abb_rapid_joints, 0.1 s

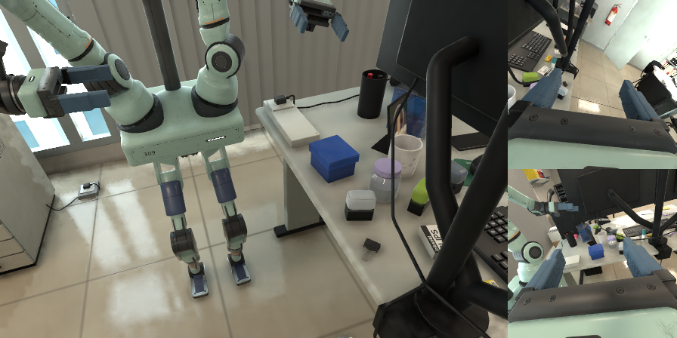R joints 12 4 -5 112 62 93 55, 294 -121 386, 1 100 -7, 100 -1 -7, 94. L joints 64 -32 -12 141 80 77 69, 198 364 387, 97 -15 -21, -8 -95 31, 94. Torso joints 288. Camera 914 0 619, -76 18 -63, 28 96 -7
T_ROB_R: MoveAbsJ [11.8,4.3,-5.5,111.6,61.9,93.2,55.3], vmax, fine, tool0;
T_ROB_R: g_MoveTo 94.0;
T_ROB_L: MoveAbsJ [63.6,-32.2,-12.5,140.5,79.9,77.1,69.4], vmax, fine, tool0;
T_ROB_L: g_MoveTo 94.0;
Set_torso [288.0];

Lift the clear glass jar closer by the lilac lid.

T_ROB_L: MoveAbsJ [67.1,-27.2,-2.8,138.7,81.6,64.7,71.0], vmax, fine, tool0;
